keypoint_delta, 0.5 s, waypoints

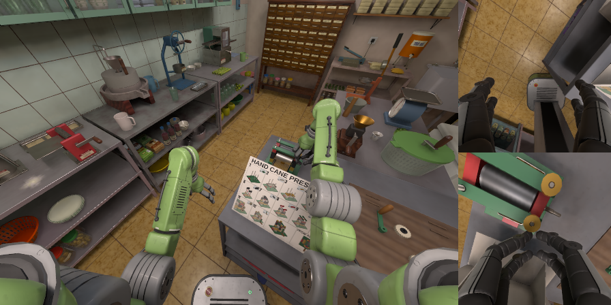R 337 535 466, 0 100 0, 100 0 -8, 4, tips 19 -10 147, 18 10 147, -18 11 147, -18 -11 147. L -144 620 322, 0 100 0, 100 0 -1, 126, tips 18 74 147, 18 -74 147, -18 -74 147, -18 74 147. Base. Camera 708, 0 72 69, 100 0 0

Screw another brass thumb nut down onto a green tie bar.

R497500500506500503496500498t500515495i500479492m500480492r500520492 L500500500 B500500500
